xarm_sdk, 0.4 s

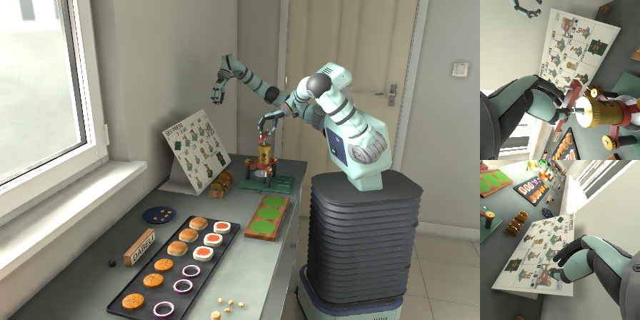R 615 -340 1113, 0 0 -100, 70 71 0, 13, tips 13 27 104, 18 53 105, 3 53 105. L 445 -67 1032, 35 36 -87, -88 44 -18, 13, tips 11 -28 104, 18 -55 106, 4 -54 105. Base. Camera 830 1514 1531, -16 -92 -36, -99 17 1
right.set_servo_cartesian([614.8, -339.6, 1112.7, 179.8, 0.1, 135.2])
right.set_gripper_position(142)
right.move_thumb(13.2, 26.6, 104.3)
right.move_index(18.2, 52.7, 105.5)
right.move_middle(3.2, 52.5, 105.2)
left.set_servo_cartesian([444.7, -67.1, 1031.7, -168.6, 28.0, -110.8])
left.set_gripper_position(142)
left.move_thumb(11.0, -28.3, 103.8)
left.move_index(18.4, -54.6, 105.5)
left.move_middle(3.7, -54.1, 104.7)
base.move(0.0, 0.0, 0.0)

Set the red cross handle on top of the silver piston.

right.set_servo_cartesian([613.1, -339.8, 1114.1, 179.7, 0.2, 135.2])
right.set_gripper_position(140)
right.move_thumb(13.2, 26.0, 104.3)
right.move_index(18.2, 52.8, 105.4)
right.move_middle(3.1, 52.3, 105.1)
left.set_servo_cartesian([443.1, -68.1, 1041.9, -168.6, 27.9, -110.9])
left.set_gripper_position(0)
left.move_thumb(13.4, -46.1, 96.9)
left.move_index(17.0, -40.8, 100.9)
left.move_middle(3.8, -47.2, 102.1)
